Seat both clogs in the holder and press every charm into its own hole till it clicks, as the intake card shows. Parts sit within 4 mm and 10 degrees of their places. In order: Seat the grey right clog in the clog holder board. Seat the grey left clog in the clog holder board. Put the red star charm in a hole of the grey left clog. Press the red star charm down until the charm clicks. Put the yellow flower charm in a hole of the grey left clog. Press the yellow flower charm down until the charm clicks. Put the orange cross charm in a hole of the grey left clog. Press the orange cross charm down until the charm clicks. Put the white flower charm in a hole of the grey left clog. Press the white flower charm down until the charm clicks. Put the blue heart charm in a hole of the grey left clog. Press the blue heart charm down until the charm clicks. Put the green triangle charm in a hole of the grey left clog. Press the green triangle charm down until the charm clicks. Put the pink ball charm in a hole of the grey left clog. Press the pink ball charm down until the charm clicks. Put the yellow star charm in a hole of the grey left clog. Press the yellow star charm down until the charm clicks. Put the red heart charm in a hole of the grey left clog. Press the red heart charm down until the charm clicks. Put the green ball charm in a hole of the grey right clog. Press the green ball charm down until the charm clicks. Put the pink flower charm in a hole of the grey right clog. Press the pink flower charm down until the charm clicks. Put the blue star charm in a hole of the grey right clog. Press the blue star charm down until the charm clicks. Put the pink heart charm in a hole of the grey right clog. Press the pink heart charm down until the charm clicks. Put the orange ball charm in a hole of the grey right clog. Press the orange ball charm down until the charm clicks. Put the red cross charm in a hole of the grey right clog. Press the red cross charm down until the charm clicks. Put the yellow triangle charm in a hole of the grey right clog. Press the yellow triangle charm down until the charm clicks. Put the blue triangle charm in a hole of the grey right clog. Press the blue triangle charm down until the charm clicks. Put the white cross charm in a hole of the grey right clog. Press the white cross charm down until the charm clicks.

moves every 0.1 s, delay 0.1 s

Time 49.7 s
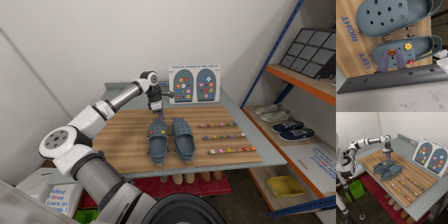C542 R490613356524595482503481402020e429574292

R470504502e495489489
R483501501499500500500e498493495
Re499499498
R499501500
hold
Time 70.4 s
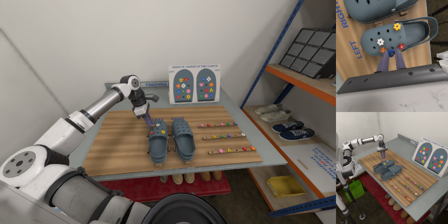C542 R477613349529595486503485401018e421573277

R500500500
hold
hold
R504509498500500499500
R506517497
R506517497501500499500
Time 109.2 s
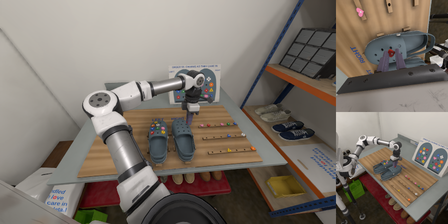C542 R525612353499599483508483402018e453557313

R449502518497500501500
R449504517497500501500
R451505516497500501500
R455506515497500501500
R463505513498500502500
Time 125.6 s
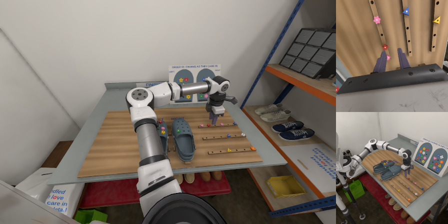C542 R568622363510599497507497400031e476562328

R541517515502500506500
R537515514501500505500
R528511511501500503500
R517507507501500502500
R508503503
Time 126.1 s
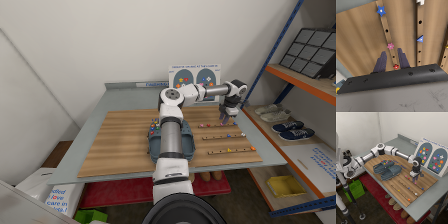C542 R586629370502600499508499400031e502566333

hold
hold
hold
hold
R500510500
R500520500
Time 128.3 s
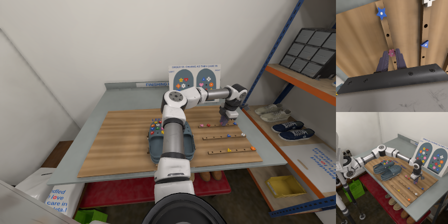C542 R586634370500600500508500400020e504568333

R458481484497500500500
R455480483497500500500
R455481483496500500500
R454482483496500500500
R453483482
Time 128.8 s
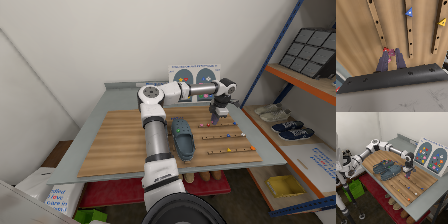C542 R566624362501600496507496400020e483561329

R453484481497500500500
R453485482496500500500
R453487482496500500500
R453488482497500501500
R455489482497500501500
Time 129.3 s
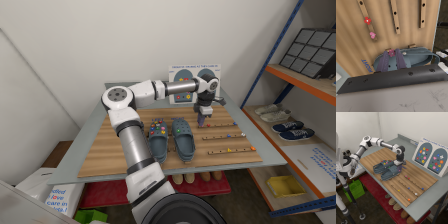C542 R542616353502600491507491401020e460557318

R458489484497500500500
R466491487497500500500
R476494491
R487497495
hold
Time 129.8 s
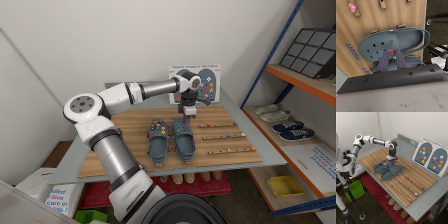C542 R522611346501599487507487401020e445555306

R499500500
hold
hold
hold
R501510499499500499500
R501520498
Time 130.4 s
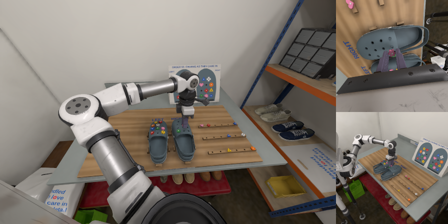C542 R521611345501599487507487401020e444555305

R501521497
R501515498
R500508499
R500503500500500500510
R500501501500500500507
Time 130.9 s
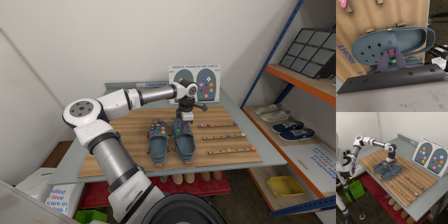C542 R521618344502599486507486401020e443559306

hold
hold
R500501500
hold
R500499500
R500495501
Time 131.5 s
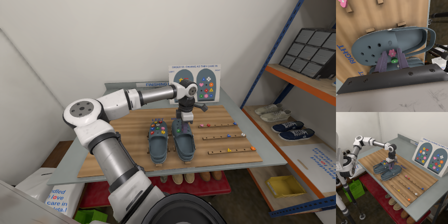C542 R521619345502599486507486401027e443559306

R500492501
R500494500
hold
hold
R500500501
R500500501500500500473
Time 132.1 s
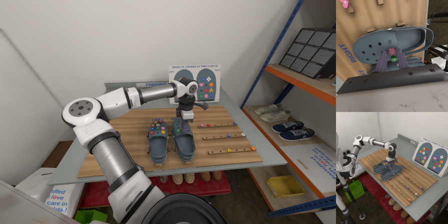C542 R521617345502599486507486401027e444558306

R500500500
hold
hold
hold
hold
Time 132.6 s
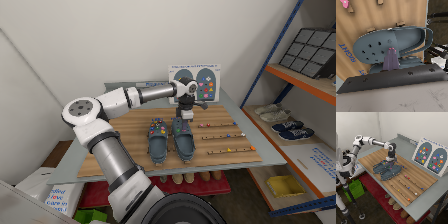C542 R521617345502599486507486401000e444558306

hold
R500504499
R500508498
R500511497
R500514497
R500515497
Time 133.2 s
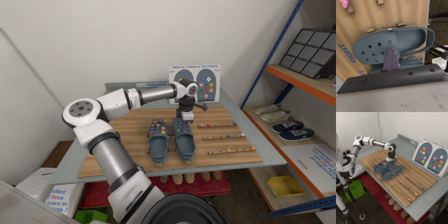C542 R522618345502599487507487401000e443559306

hold
hold
R500503499
R502492501499501501519
R515484506500500501500
R531479511502500500531
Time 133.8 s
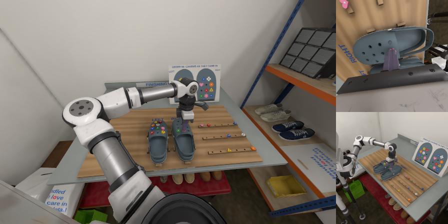C542 R522616345501599486507486401000e444558306

R545484515502500500500
R552490517502500500500
R554499517503500500500
R554507517503500500500
R554513517503500500500
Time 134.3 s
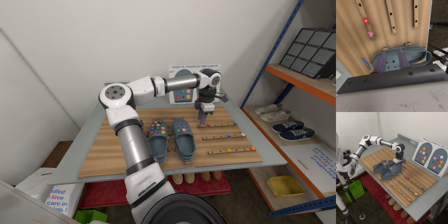C542 R547611353501600490507490401031e462554319

R553516517503500500500
R552517517503499500500
R552517517503500499500
R553517517503500499500
R553517517503500500500
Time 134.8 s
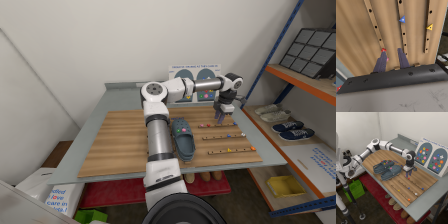C542 R574619361501600494507494400031e488558330

R553516517503500500500
R552516517503500500500
R549516517503500500500
R545514516503500500500
R534511512
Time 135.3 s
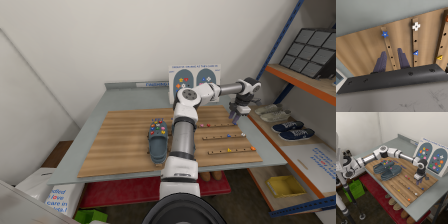C542 R601627370500600497508497400031e517565332

R523507508502500499500
R510503505
R503501502
hold
hold
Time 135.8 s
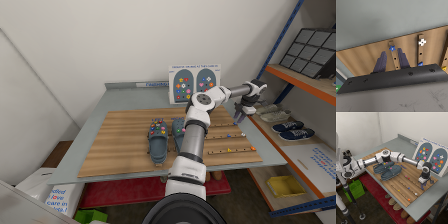C542 R610629372501600499508499400031e530569330

hold
R500511500
R500521501
R500521501
R500513500
hold
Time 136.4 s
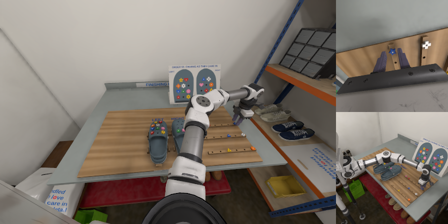C542 R609636373501600499508499400031e529572331

hold
hold
R500500500500500500469
hold
hold
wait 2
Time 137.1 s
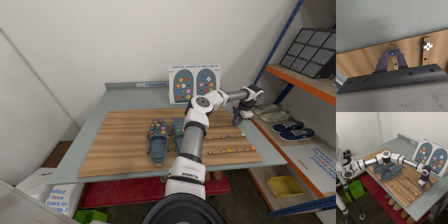C542 R610637373501600500508499400021e529573331

hold
R500497500
R500492500
R491486497500500501500
R476482492499500503500
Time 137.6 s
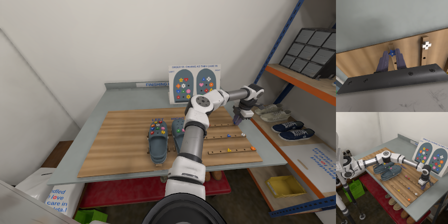C542 R609635372501600500508499400020e529572331

R461479487498499506500
R452479484497499507500
R448479483497500507500
R446481482497500508500
R446483481497499508500
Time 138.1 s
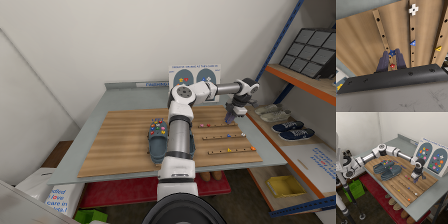C542 R587624365491600497508498400020e512563332

R445486481496499508500
R445488481496500508500
R444489481497500508500
R444489481497500508500
R444489481497499507500
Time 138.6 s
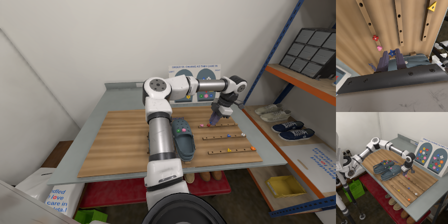C542 R559617355478597493509495401020e490554329

R446490481497499507500
R449491482497500507500
R458492486497500506500
R470494490498500504500
R483497494498500503500
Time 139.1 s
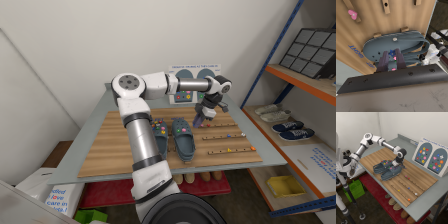C542 R534613347467594489511492401020e472547320

hold
R499500500
hold
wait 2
R497509499500499500500
R494518498
